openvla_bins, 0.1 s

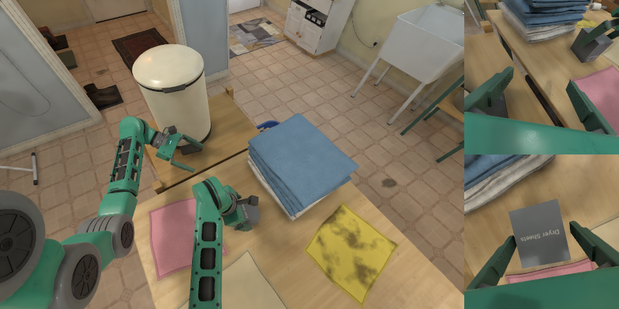R 37 201 717, 39 40 83, 30 80 -52, 104. L -144 11 819, 84 42 34, -21 84 -50, 104. Base. Camera 777, 0 -55 -84

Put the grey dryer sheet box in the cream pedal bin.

131 130 133 127 128 128 206 128 128 128 128 128 128 255 128 128 128
